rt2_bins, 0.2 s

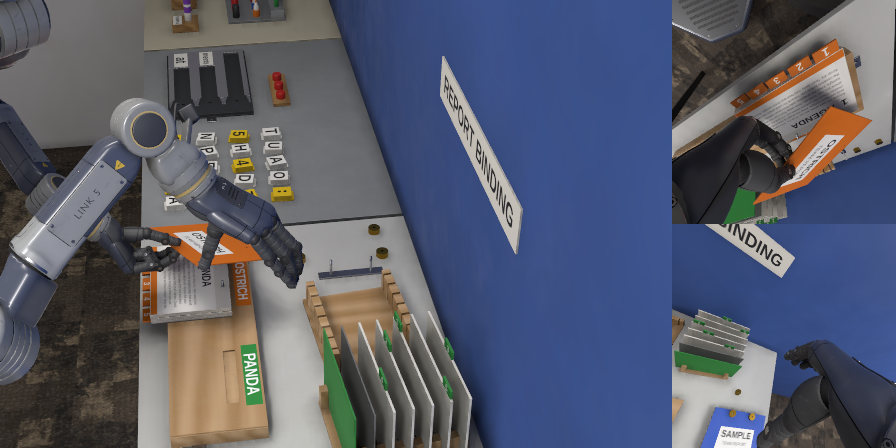R 539 -203 1318, 0 0 -100, 100 0 0, 96, tips 15 -12 123, 21 106 124, 4 106 125, -13 107 122, -28 104 102. L 302 222 1013, 95 31 -8, 3 18 98, 0, tips 16 -40 124, 24 -54 125, 7 -52 125, -11 -42 56, -22 -42 51. Base. Camera 779 -1235 2135, -10 81 -58, 99 12 0

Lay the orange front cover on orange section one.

0 128 128 128 128 128 128 0 128 128 128 128 128 128 128 128 128 128 128 128 128 128 128 101 138 116 147 129 91 255 128 128 128 128 128 128 128 128 128 128 128 128 128 128 128 128 128 128
